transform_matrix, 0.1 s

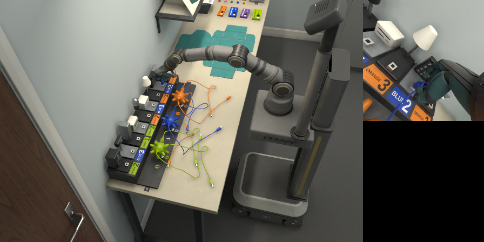R 689 -9 127, 1 -4 -100, 100 1 1, 15, tips 14 19 91, 14 57 92, 5 37 62. Base. Camera 105 1312 1491, 23 -60 -77, -96 -27 -7
matrix: -0.005 1.000 0.011 0.689 0.999 0.006 -0.036 -0.009 -0.036 0.011 -0.999 0.127; gripper: 0.015; thumb: 0.014 0.019 0.091; index: 0.014 0.057 0.092; middle: 0.005 0.037 0.062
base: 0.000 0.000 0.000

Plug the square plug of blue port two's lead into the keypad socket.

matrix: -0.005 1.000 0.010 0.689 0.999 0.005 -0.036 -0.012 -0.036 0.010 -0.999 0.124; gripper: 0.013; thumb: 0.014 0.021 0.091; index: 0.014 0.056 0.091
